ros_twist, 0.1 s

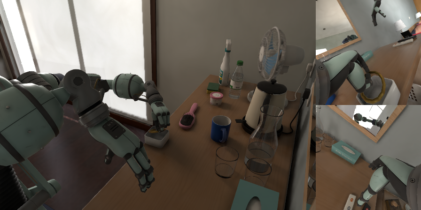R 584 83 1030, 0 0 -100, 100 0 0, 96, tips 15 -12 123, 21 106 124, 4 106 125, -13 107 122. L 448 473 817, 33 -41 -85, -70 50 -51, 0, tips 17 -36 106, 19 -54 108, 7 -45 62, -10 -43 56. Camera 845 -227 1445, -43 74 -52, 87 50 -1

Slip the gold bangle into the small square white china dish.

right_twist: {linear: {x: 0.000, y: 0.000, z: 0.000}, angular: {x: 0.00, y: 0.00, z: 0.00}}
right_gripper: {position: 0.096}
right_thumb: {thumb_x: 0.000, thumb_y: 0.000, thumb_z: 0.000}
right_index: {index_x: 0.000, index_y: 0.000, index_z: 0.000}
right_middle: {middle_x: 0.000, middle_y: 0.000, middle_z: 0.000}
right_ring: {ring_x: 0.000, ring_y: 0.000, ring_z: 0.000}
left_twist: {linear: {x: -0.004, y: 0.009, z: -0.055}, angular: {x: 0.00, y: 0.00, z: 0.00}}
left_gripper: {position: 0.000}
left_thumb: {thumb_x: 0.000, thumb_y: 0.000, thumb_z: 0.000}
left_index: {index_x: 0.000, index_y: 0.000, index_z: 0.000}
left_middle: {middle_x: 0.000, middle_y: 0.000, middle_z: 0.000}
left_ring: {ring_x: 0.000, ring_y: 0.000, ring_z: 0.000}
